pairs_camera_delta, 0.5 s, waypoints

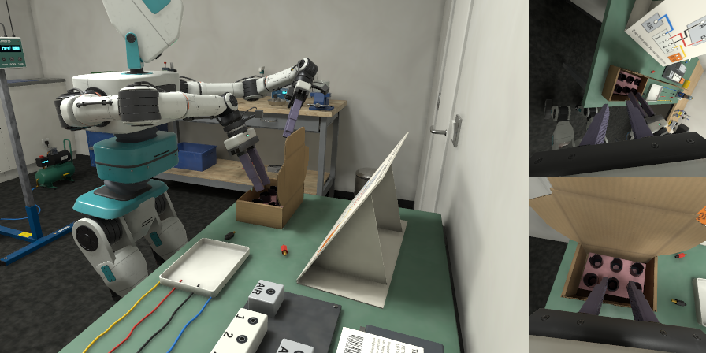R -7 22 1103, 42 89 14, -35 31 -88, 46. L 81 -153 1242, -28 92 -29, 16 -25 -95, 40. Base. Camera 479, 0 -94 -33

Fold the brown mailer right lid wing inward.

R: position x=-24 y=-36 z=-101 rotation rx=-0.9 ry=-30.7 rz=-8.1 | L: position x=+19 y=-13 z=-33 rotation rx=-8.5 ry=-22.2 rz=+24.3 | base forward=+0 left=+0 turn_left=+0.0
